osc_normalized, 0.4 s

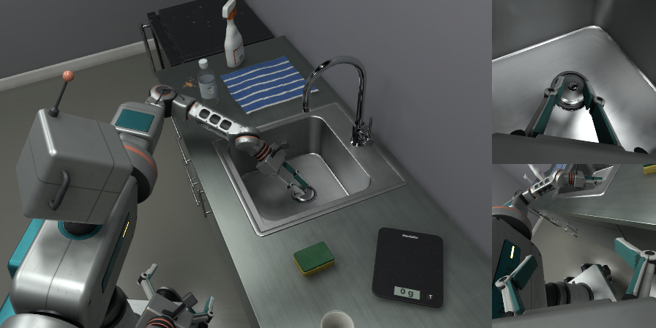R 359 -62 1037, -5 87 -48, 84 -22 -49, 144. L 616 500 777, 68 -18 -71, -26 -97 0, 38. Camera 684 -621 1994, -16 70 -69, 99 12 -11

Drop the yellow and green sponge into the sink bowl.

[0.000, 0.000, 0.000, 0.000, 0.000, 0.000, -1.00, -0.068, -0.265, 0.459, -0.002, -0.002, -0.048, 0.48]
